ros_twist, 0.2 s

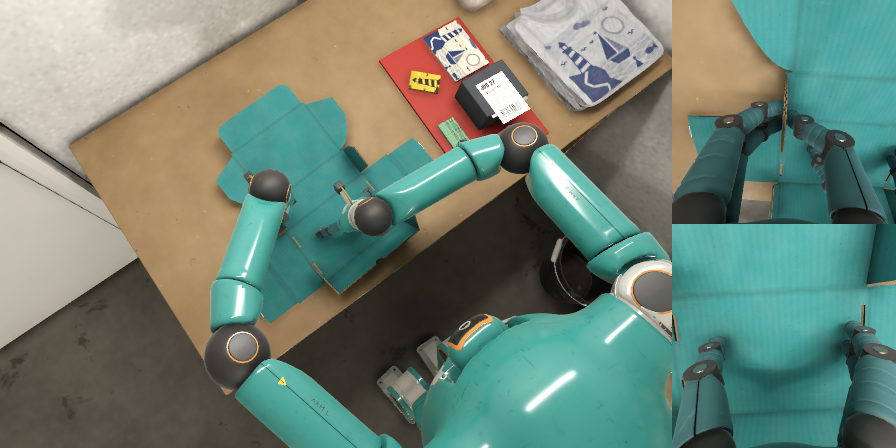R 518 -6 19, 35 -2 -94, 2 -100 2, 126, tips 0 -75 146, 12 74 147, -12 74 146. L 600 127 64, 10 1 -100, 4 -100 -1, 0, tips 0 8 145, 12 -7 146, -12 -7 146. Base. Camera 289 200 1112, 20 -15 -97, -61 -79 0

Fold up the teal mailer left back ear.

right_twist: {linear: {x: 0.002, y: 0.000, z: 0.000}, angular: {x: 0.00, y: 0.00, z: 0.00}}
right_gripper: {position: 0.117}
right_thumb: {thumb_x: 0.000, thumb_y: 0.000, thumb_z: 0.000}
right_index: {index_x: 0.000, index_y: 0.000, index_z: 0.000}
right_middle: {middle_x: 0.000, middle_y: 0.001, middle_z: 0.005}
left_twist: {linear: {x: -0.082, y: -0.001, z: 0.021}, angular: {x: 0.02, y: -0.44, z: -0.02}}
left_gripper: {position: 0.000}
left_thumb: {thumb_x: 0.000, thumb_y: 0.000, thumb_z: 0.000}
left_index: {index_x: 0.000, index_y: 0.000, index_z: 0.000}
left_middle: {middle_x: 0.000, middle_y: 0.000, middle_z: 0.000}
cmd_vel: {linear: {x: 0.000, y: 0.000}, angular: {z: 0.00}}
